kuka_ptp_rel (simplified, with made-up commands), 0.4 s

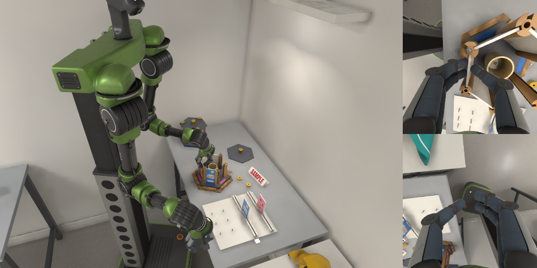R joints 37 -14 126 30 -95 125, 341 -369 1057, -10 -4 -99, -90 -42 11, 16, tips 0 -17 145, 12 16 146, -12 16 147. L joints -23 -24 120 -28 -80 -134, 310 175 978, -19 6 -98, 89 42 -14, 3, tips 0 10 145, 12 -11 146, -12 -10 147. Torso joints 822. Base. Camera 400 -908 2020, -7 80 -60, 100 10 1

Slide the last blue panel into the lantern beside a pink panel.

R: GRIP(16.1)
L: PTP_REL {A1 -0.40, A2 -0.06, A3 1.50, A4 0.00, A5 -1.45, A6 -0.34}
L: GRIP(16.1)
L: SET_thumb({thumb_x 0.0, thumb_y 5.5, thumb_z 0.7})
L: SET_index({index_x 0.0, index_y -4.7, index_z 0.8})
L: SET_middle({middle_x 0.0, middle_y -4.7, middle_z 0.8})
